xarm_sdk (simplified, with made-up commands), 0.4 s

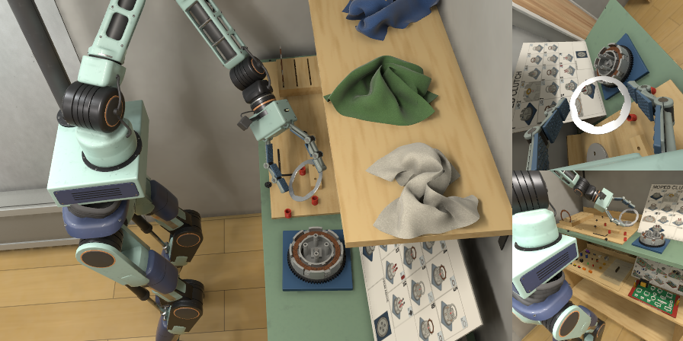R 483 -136 1000, 35 -79 -51, -75 10 -66, 105. Base. Camera 412 -1011 2109, -2 63 -77, 99 -8 -9
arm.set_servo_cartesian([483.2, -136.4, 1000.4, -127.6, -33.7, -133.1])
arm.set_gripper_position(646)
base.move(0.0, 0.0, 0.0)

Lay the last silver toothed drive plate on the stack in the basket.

arm.set_servo_cartesian([482.7, -222.1, 978.5, -152.1, -46.1, -123.8])
arm.set_gripper_position(613)
